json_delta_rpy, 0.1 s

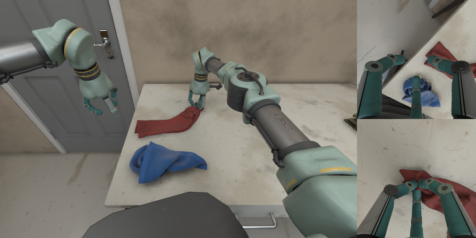R 685 -280 798, 1 0 -100, -64 77 -1, 3, tips 0 -6 147, 10 6 146, -10 6 147. L 583 108 930, 17 -5 -98, 85 -50 17, 50, tips 0 33 147, 29 -17 147, -28 -17 146. Base. Head -15 42. Camera 107 -22 1271, 71 -19 -67, -26 -97 0

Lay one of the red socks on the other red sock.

{"right": {"grip": 0.23}, "left": {"grip": 0.36}}
